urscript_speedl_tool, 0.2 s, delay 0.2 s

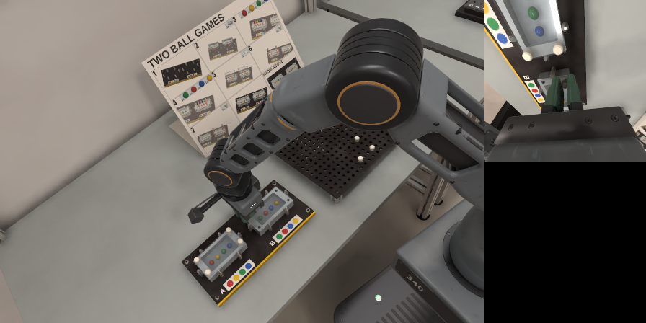R -133 725 417, 0 100 1, -67 0 75, 10. Base. Camera 751, -15 78 60, 98 19 0

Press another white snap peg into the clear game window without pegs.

speedl(in_tool([-0.003, -0.003, 0.021, 0.00, 0.00, 0.00]), a=5)
rq_move(255)
set_base([0.000, 0.000, 0.00])
